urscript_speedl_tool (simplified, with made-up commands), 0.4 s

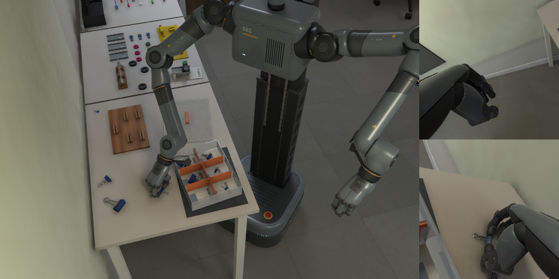R -238 1385 969, 0 100 0, -65 -1 -76, 6, tips 17 29 106, 25 60 108, 6 44 73, -13 41 65. L 390 1122 715, -1 100 1, 75 -1 66, 15, tips 17 -31 123, 25 -63 125, 6 -63 125, -13 -41 67. Base. Camera 1383, -2 74 67, 100 3 0

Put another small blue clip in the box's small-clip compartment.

right: speedl(in_tool([0.000, 0.003, -0.064, 0.00, 0.00, 0.00]), a=5)
right: rq_move(248)
right: set_thumb([-0.001, 0.002, 0.001])
right: set_index([0.000, 0.000, 0.000])
right: set_middle([0.000, 0.000, -0.009])
right: set_ring([0.000, 0.000, -0.008])
left: speedl(in_tool([0.000, 0.000, 0.000, 0.00, 0.00, 0.00]), a=5)
left: rq_move(214)
left: set_thumb([0.000, 0.000, 0.000])
left: set_index([0.000, 0.000, 0.000])
left: set_middle([0.000, 0.000, 0.000])
left: set_ring([0.000, 0.000, 0.000])
set_base([0.000, 0.000, 0.000])
